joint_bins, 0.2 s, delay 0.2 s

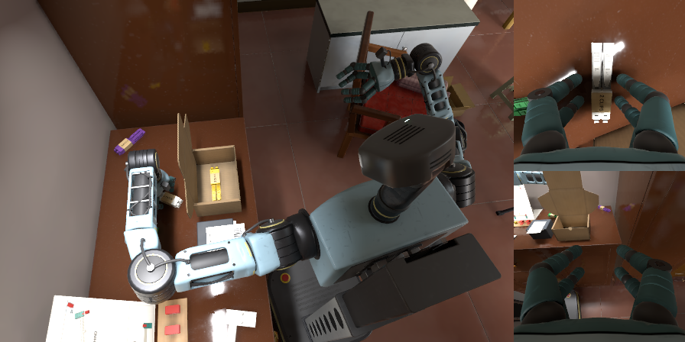R joints 47 42 -9 117 -76 83 -107, 444 -110 262, 22 89 -41, 97 -25 -2, 46, tips 19 -31 131, 19 31 131, -19 31 131, -19 -31 131. L joints 28 100 -31 104 94 -81 147, 398 503 26, 7 5 -100, 75 -66 2, 47, tips 19 31 131, 19 -32 131, -19 -31 131, -19 32 131. Torso joints 613. Base. Camera -120 355 944, 48 -16 -86, -32 -95 0

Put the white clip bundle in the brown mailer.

128 128 128 128 128 128 128 107 128 128 128 128 128 128 128 128 128 128 128 128 128 128 128 128 128 128 128 93 128 123 128 128 134 128 128 134 128 128 123 128 128 128 128 128
